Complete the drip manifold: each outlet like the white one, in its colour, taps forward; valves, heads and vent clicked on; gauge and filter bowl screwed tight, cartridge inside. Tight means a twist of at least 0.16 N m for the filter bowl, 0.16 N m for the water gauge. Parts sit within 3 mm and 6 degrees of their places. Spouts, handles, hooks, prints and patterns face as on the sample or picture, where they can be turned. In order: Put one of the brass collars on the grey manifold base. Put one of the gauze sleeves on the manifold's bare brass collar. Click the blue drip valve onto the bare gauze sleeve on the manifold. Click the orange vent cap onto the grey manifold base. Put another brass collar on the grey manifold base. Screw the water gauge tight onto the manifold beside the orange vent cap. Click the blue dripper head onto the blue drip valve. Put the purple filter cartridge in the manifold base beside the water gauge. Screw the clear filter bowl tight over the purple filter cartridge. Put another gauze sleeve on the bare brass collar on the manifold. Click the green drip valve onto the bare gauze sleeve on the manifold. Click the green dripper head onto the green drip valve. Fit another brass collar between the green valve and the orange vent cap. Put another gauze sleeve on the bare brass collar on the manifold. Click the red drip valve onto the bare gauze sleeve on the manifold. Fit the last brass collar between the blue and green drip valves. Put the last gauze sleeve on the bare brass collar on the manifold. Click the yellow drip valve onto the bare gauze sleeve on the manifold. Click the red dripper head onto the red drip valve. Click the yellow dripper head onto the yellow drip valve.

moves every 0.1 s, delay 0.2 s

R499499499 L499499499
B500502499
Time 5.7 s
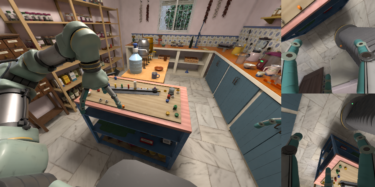C537 R619580287500600500405500532142t500418647i571541647m429541647e641543224 L457569330500600500595500468142t500582647i571459647m429459647e393537322 E519536

B499506496
B498511492
B497517487
B497524483
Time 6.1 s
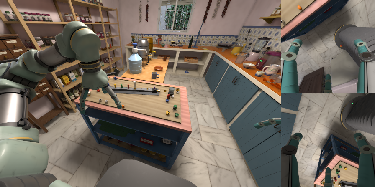C537 R619580287500600500405500532142t500418647i571541647m429541647e640543224 L457568330500600500595500468142t500582647i571459647m429459647e392537322 E519536

B496530479
B495535476
B495540472
B494545469
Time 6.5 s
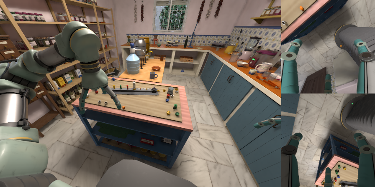C537 R618580287500600500405500532142t500418647i571541647m429541647e641543225 L457569331500600500595500468142t500582647i571459647m429459647e392537322 E519536

B494550465
B493554462
B493558459
R498498500 B493561457
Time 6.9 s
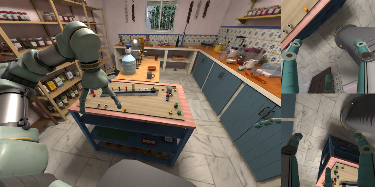C537 R619580287500600500405500532142t500418647i571541647m429541647e641543225 L457568331500600500595500468142t500582647i571459647m429459647e393537322 E519536

B493565455
B492568452
B492570451
B492572449
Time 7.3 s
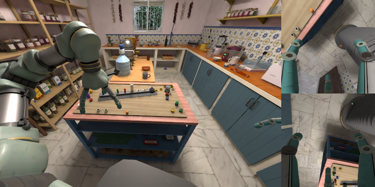C537 R619580288500600500405500532142t500418647i571541647m429541647e641543225 L457569331500600500595500468142t500582647i571459647m429459647e393537322 E519536

B492573449
B492574448
B492575448
B492575447
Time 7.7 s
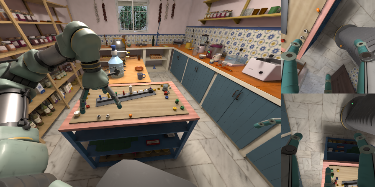C537 R619580288500600500405500532142t500418647i571541647m429541647e642543225 L457569331500600500595500468142t500582647i571459647m429459647e393537322 E519536

B492574448
B492573449
B492571450
B492569451
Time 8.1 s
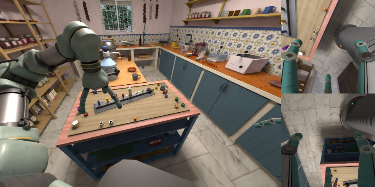C537 R619580288500600500405500532142t500418647i571541647m429541647e642543225 L457569331500600500595500468142t500582647i571459647m429459647e394537322 E519536

B492567453
B493564455
B493560458
B493557460
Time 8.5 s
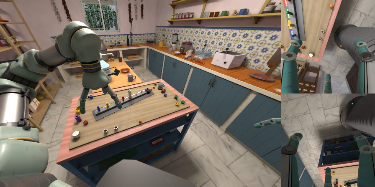C537 R619580288500600500405500532142t500418647i571541647m429541647e642543225 L457569331500600500595500468142t500582647i571459647m429459647e394537322 E519536

B493553463
B494548466
B495543470
B495538473
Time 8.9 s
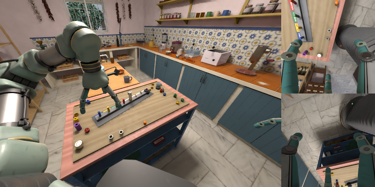C537 R619580287500600500405500532142t500418647i571541647m429541647e642543224 L458569331500600500595500468142t500582647i571459647m429459647e394537322 E519536

B496533476
B496527480
B497522485
B498516489
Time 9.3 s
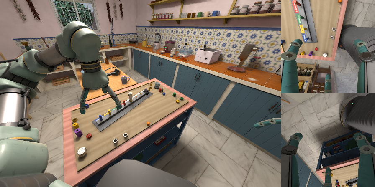C537 R619580287500600500405500532142t500418647i571541647m429541647e642543224 L458569331500600500595500468142t500582647i571459647m429459647e394537322 E519536

B499510493
hold
hold
hold
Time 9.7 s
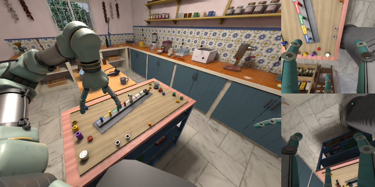C537 R619580287500600500405500532142t500418647i571541647m429541647e642543224 L458569331500600500595500468142t500582647i571459647m429459647e394537322 E519536

hold
hold
hold
hold
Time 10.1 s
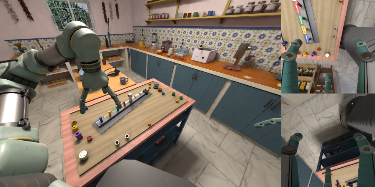C537 R619580287500600500405500532142t500418647i571541647m429541647e641543224 L457569331500600500595500468142t500582647i571459647m429459647e393537322 E519536

hold
hold
L492504502500498500500t500496500i496502500m504502500
L483511505500496500500t500488500i489506500m511506500
L470519510500493500500t500488500
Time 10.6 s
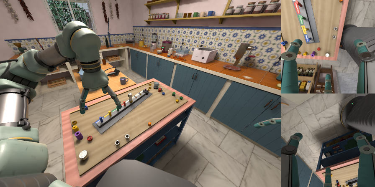C537 R619580287500600500405500532142t500418647i571541647m429541647e641543224 L457569331500600500595500468142t500582647i571459647m429459647e393537321 E519536

L461525513500491500500t500490500i491506500m509506500
L454530516500489500500t500493500i491506500m509506500
L451533517500488500500t500495500i490506500m510506500
L450534518501487500500t500495500i490505500m510505500
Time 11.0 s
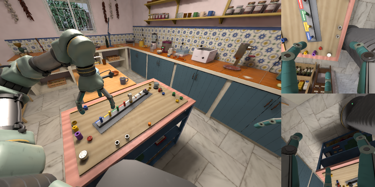C537 R619580287500600500405500532142t500418647i571541647m429541647e641543224 L447576335500600500597500476121t500569647i559466647m441466647e383543314 E519536

L450534518501487500500t500494500i490505500m510505500
L451533518501487500500t500493500i490506500m510506500
L451533518500487501500t500492500i490506500m510506500
L451533518500487501500t500492500i490506500m510506500
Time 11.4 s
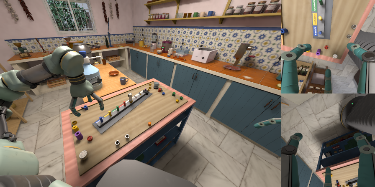C537 R619580287500600500405500532142t500418647i571541647m429541647e642543224 L430588341500600500600499492098t500561647i547472647m453472647e373551302 E519536

L450534518501487501500t500491500i490506500m510506500
L450534518501487500500t500491500i490506500m510506500
L450533517501487500500t500492500i489506500m511506500
L451533518500487500500t500489500i495503500m505503500
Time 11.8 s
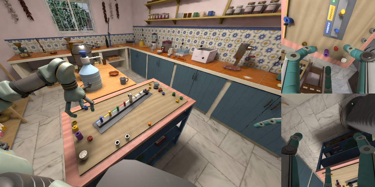C537 R619580287500600500405500532142t500418647i571541647m429541647e642543224 L412601348500600500600500508073t500551647i536479647m464479647e368555294 E519536

L451533518501488500500t500488500i495503500m505503500
L451534518501488500500t500488500
L453534517501488501500t500496499i493504498m507504498
L460531514500489501500t500485495i479512491m521512491
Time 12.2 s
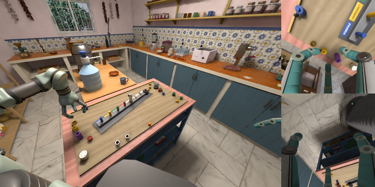C537 R619580287500600500405500532142t500418647i571541647m429541647e642543224 L395613355501600499597500523053t500538647i528484647m472484647e366556291 E519536

L469528510500492501500t500495499i496502499m504502499
L481524502501495500500t500487496i489506495m511506495
L491522495t500504502i512493504m488493504
L497513493t500504502
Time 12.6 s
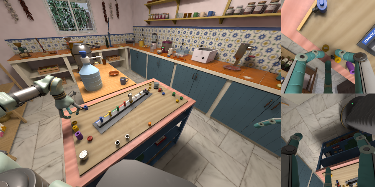C537 R619580287500600500405500532142t500418647i571541647m429541647e642543224 L381625360500600499594500535027t500527645i516491643m484491643e367558292 E519536

L500506495
hold
hold
hold
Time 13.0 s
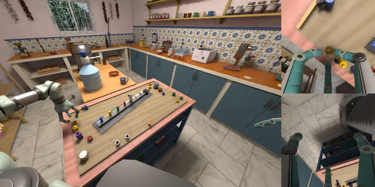C537 R619580287500600500405500532142t500418647i571541647m429541647e642543224 L379630359500600500593500536044t500530646i526485646m474485646e366558291 E519536

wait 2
L501497498
hold
L501497498
hold
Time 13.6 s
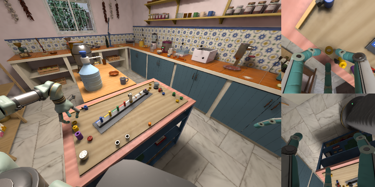C537 R619580287500600500405500532142t500418647i571541647m429541647e642543224 L380630359500600500593500536045t500531647i527485646m473485646e366558290 E519536

hold
L500498499
hold
L501499497
L504501492
L505506490
L503511492
